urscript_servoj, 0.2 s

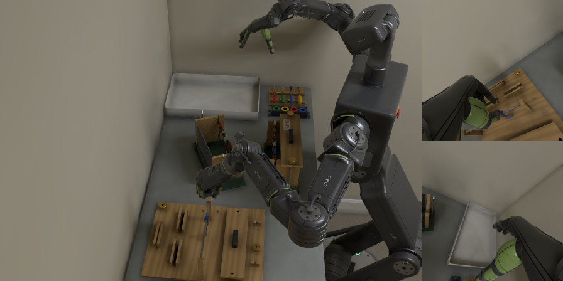R joints 87 58 -58 117 -109 95 -129, 469 -246 330, 0 0 -100, 100 1 0, 96, tips 15 -12 123, 21 106 124, 4 106 125, -13 107 122, -28 104 102. L joints 120 90 -122 134 54 -74 70, 391 376 185, 1 0 -100, -93 -36 -1, 6, tips 15 -32 125, 16 -62 125, 6 -43 74, -10 -40 66, -22 -39 59. Torso joints 449. Base. Camera -61 1376 1390, 30 -68 -67, -92 -40 -1
servoj([1.5234, 1.0189, -1.0163, 2.0351, -1.8994, 1.6667, -2.2471]) # right
rq_move(0) # right
set_thumb([0.015, -0.012, 0.123]) # right
set_index([0.021, 0.106, 0.124]) # right
set_middle([0.004, 0.106, 0.125]) # right
set_ring([-0.013, 0.107, 0.122]) # right
set_little([-0.028, 0.104, 0.102]) # right
servoj([2.0967, 1.5794, -2.1276, 2.3321, 0.9338, -1.2882, 1.2194]) # left
rq_move(240) # left
set_thumb([0.015, -0.032, 0.125]) # left
set_index([0.016, -0.062, 0.125]) # left
set_middle([0.006, -0.043, 0.074]) # left
set_ring([-0.010, -0.040, 0.066]) # left
set_little([-0.022, -0.039, 0.059]) # left
set_torso([0.449])
set_base([0.000, 0.000, 0.0000])

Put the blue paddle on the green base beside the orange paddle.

servoj([1.5234, 1.0175, -1.0172, 2.0328, -1.9006, 1.6668, -2.2485]) # right
servoj([2.0443, 1.6465, -2.1517, 2.2776, 0.8972, -1.1769, 1.1020]) # left
set_middle([0.006, -0.044, 0.074]) # left
set_little([-0.021, -0.039, 0.060]) # left
set_base([0.000, 0.000, 0.0002])
